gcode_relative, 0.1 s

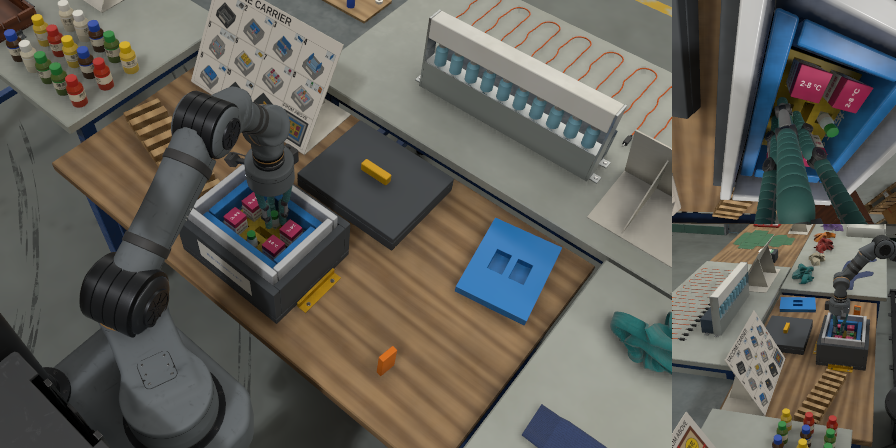R 535 268 94, 0 0 -100, -50 -87 0, 21. Base. Camera -87 -429 1345, 45 38 -81, 66 -75 2

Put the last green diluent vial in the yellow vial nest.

G91 G1 X0.0 Y0.0 Z0.0 A0.0 B0.0 C0.0 S31.4
